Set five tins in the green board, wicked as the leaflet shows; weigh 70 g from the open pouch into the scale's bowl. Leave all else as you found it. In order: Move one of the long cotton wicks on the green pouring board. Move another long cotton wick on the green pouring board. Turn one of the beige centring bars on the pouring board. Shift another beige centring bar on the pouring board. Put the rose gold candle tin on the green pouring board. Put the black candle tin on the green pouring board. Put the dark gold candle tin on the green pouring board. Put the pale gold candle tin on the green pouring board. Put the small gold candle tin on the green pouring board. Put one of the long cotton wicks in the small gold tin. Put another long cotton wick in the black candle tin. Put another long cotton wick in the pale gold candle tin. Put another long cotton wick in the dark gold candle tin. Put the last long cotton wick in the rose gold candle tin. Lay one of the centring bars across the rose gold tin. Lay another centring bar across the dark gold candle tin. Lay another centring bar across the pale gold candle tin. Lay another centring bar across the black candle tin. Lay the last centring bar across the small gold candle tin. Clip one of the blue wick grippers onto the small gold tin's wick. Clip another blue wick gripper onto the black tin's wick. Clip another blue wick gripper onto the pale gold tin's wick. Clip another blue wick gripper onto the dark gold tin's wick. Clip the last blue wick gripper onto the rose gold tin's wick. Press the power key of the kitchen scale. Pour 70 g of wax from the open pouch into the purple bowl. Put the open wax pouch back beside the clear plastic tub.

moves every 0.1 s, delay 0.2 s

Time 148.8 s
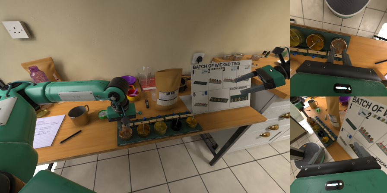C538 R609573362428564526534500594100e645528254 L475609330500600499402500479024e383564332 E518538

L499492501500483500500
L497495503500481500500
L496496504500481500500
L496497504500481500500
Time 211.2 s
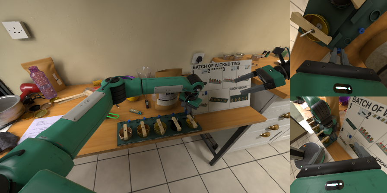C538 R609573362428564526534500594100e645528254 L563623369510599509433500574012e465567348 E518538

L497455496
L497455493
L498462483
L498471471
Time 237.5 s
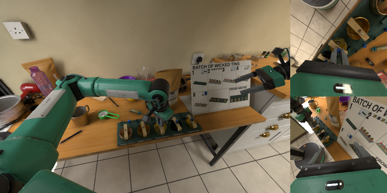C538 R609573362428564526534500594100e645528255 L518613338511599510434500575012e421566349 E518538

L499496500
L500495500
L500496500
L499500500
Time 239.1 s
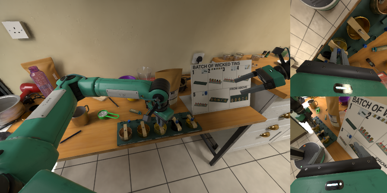C538 R609573362428564526534500594100e645527254 L519613338510599509434500575012e422566349 E518538

L499503499
hold
hold
hold
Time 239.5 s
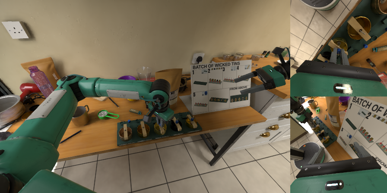C538 R609573362428564526534500594100e645527254 L519614338510599509434500575012e422567349 E518538

L499500500500500500514
L499500500500500500510
hold
L499499499
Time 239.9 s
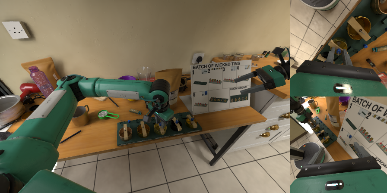C538 R609573362428564526534500594100e645527254 L519614338510599509434500575022e422567349 E518538

L500491499
L500477500
L493472506499500501500
L479479515497500503500
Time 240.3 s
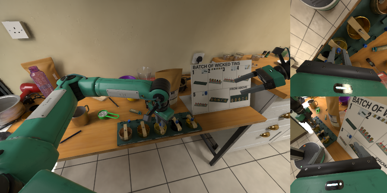C538 R609573362428564526534500594100e645527254 L519610338510599509434500575022e422565349 E518538

L468488525496500505500
L462496532495500506500e472495493
L464507532495500505500e474499493
L467521528497499504500
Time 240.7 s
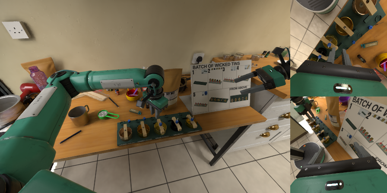C538 R609573362428564526534500594100e645527254 L508604347504600503434500575022e413561347 E518538

L477529519498500503500
L488530510
L497523502
L500512499
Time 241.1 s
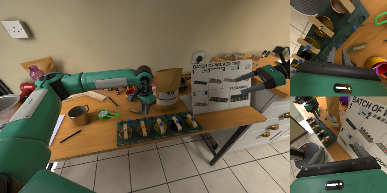C538 R609572362428564526534500594100e645527254 L498614356500600499434501575022e406565344 E518538

L500503499
hold
hold
L500502498
L501505497
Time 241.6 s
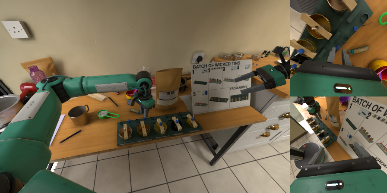C538 R609572362428564526534500594100e645527254 L498617356500600500434500575022e406566344 E518538

L500513497
L499518499
L499515500
L500506500
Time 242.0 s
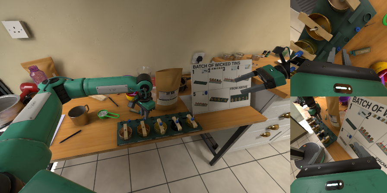C538 R609572362428564526534500594100e645527254 L498622356500600499434500575022e406569344 E518538

L500501499
hold
hold
L499500500500500500478
hold
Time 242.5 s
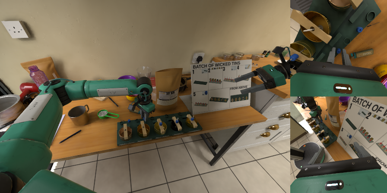C538 R609572362428564526534500594100e645527254 L498624356500600500434500575022e406570344 E518538

hold
hold
L499496499
L499489500
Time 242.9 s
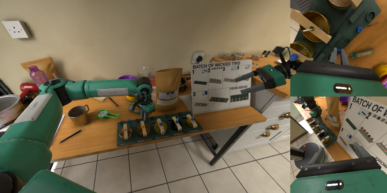C538 R609572362428564526534500594100e645527254 L498624356500600500434500575012e406570344 E518538

L499479500
L499467500
L500458499
L500455497
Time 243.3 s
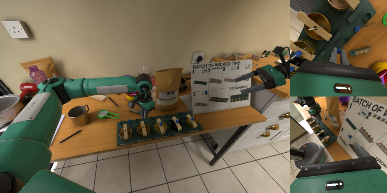C538 R609572362428564526534500594100e645527254 L498616356500600500434500575012e406566344 E518538

L500459488
L499466477
L498477465
L498490457e500493500
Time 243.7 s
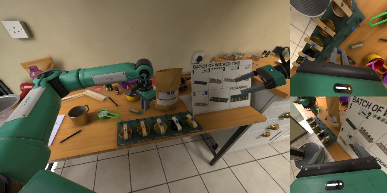C538 R609572362428564526534500594100e645527254 L498600352500600500434500575012e406559345 E518538

L498502460e500498500
L498511472
L499514484
L500507493
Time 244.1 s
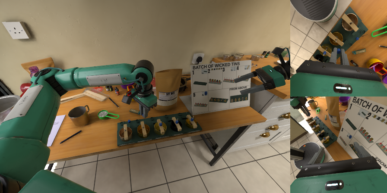C538 R609573362428564526534500594100e645527255 L498600337500600500434500575012e406558345 E518538

L500502497
hold
hold
hold
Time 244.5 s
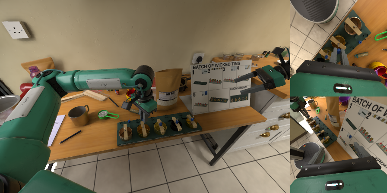C538 R609573362428564526534500594100e645527254 L498602335500600500434500575012e406559345 E518538

L498501497
L496503495
L497504496
L499503498
hold
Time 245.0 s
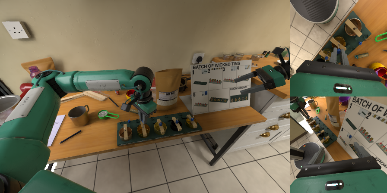C538 R609573362428564526534500594100e645527254 L497603334500600500434500575012e405560344 E518538

hold
hold
L499501500
L499502500
L499504500
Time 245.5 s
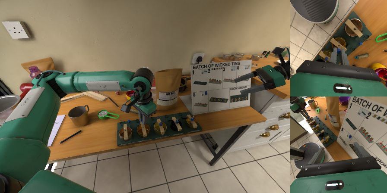C538 R609573362428564526534500594100e645527254 L497604334500600500434500575012e406561344 E518538

L499506499
L499507499
L499507498
hold
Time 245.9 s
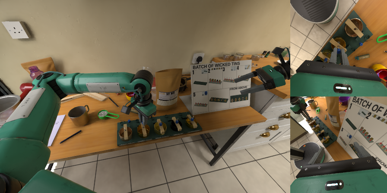C538 R609573362428564526534500594100e645527254 L497606334500600500434500575012e405562344 E518538

hold
hold
L500505499
L500511499
L499512499
